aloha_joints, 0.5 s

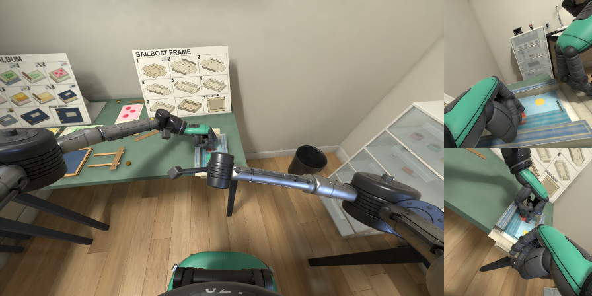R joints 58 25 -79 118 19 -93 77, 410 33 27, -3 0 -100, 99 10 -3, 0, tips 16 39 123, 25 50 124, 4 51 124, -12 50 121, -28 51 109. L joints 81 33 -99 62 -24 53 103, 543 49 12, -24 -43 -87, -30 88 -36, 0, tips 21 -44 80, 17 -49 125, 6 -44 74, -10 -40 66, -22 -39 60. Torso joints 208. Base. Head 1 41. Camera 154 2 491, 63 1 -77, 1 -100 0
[1.414, 0.581, -1.728, 1.082, -0.418, 0.926, 1.803, 0.00, 0.021, -0.044, 0.080, 0.017, -0.049, 0.125, 0.006, -0.044, 0.074, -0.010, -0.040, 0.066, -0.022, -0.039, 0.060, 1.021, 0.431, -1.374, 2.063, 0.331, -1.619, 1.337, 0.00, 0.016, 0.039, 0.123, 0.025, 0.050, 0.124, 0.004, 0.051, 0.124, -0.012, 0.050, 0.121, -0.028, 0.051, 0.109, 0.208, 0.000, 0.000, 0.000, 0.013, 0.716]

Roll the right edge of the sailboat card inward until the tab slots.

[1.406, 0.569, -1.731, 1.067, -0.421, 0.924, 1.799, 0.00, 0.021, -0.045, 0.080, 0.015, -0.058, 0.127, 0.006, -0.044, 0.075, -0.010, -0.040, 0.066, -0.023, -0.039, 0.059, 1.108, 0.217, -1.156, 1.504, 0.985, -1.770, 0.999, 0.00, 0.019, 0.064, 0.111, 0.020, 0.034, 0.116, 0.004, 0.048, 0.122, -0.011, 0.044, 0.119, -0.028, 0.052, 0.109, 0.207, 0.000, 0.000, 0.000, 0.015, 0.716]
